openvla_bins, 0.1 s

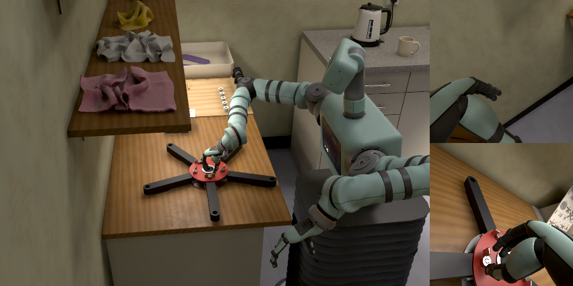R -14 101 1770, 0 85 53, -83 -30 47, 20, tips 13 23 105, 20 55 105, 5 56 105. L 185 268 1093, 0 84 53, 96 -16 24, 81, tips 13 10 103, 18 -89 104, 3 -90 105. Base. Camera 1123, 0 -84 -54

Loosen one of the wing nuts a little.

128 129 129 128 131 129 66 128 128 128 128 128 128 128 128 128 128 128 128 128 128 128 255 128 128 128 128 128 128 128 128 128 128 128 128
